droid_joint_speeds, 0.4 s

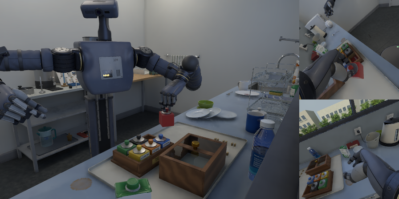R joints 75 97 -79 108 133 -32 17, 498 -372 248, 17 80 -57, 98 -21 0, 18, tips 15 24 124, 15 70 126, 6 43 74, -10 40 66, -21 39 60. L joints 53 41 -43 110 91 -86 -24, 451 115 163, -10 -1 -100, -12 99 0, 5, tips 15 -33 123, 16 -60 124, 7 -45 62, -10 -42 56, -22 -42 51. Torso joints 665. Base. Camera 1123 -412 431, -81 53 -26, 54 84 0

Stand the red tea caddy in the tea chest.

[0.00, 0.00, 0.00, 0.00, 0.00, 0.00, 0.00, 0.82, 0.000, 0.000, 0.000, 0.000, 0.000, 0.000, 0.000, 0.000, 0.000, 0.000, 0.000, 0.000, 0.000, 0.000, 0.000, 0.27, -0.54, -0.23, -0.57, 0.25, -0.44, -0.91, 1.00, 0.000, 0.000, 0.000, 0.000, 0.000, 0.000, 0.000, 0.000, 0.000, 0.000, 0.000, 0.000, 0.000, 0.000, 0.000, 0.000, 0.000, 0.000, 0.000]
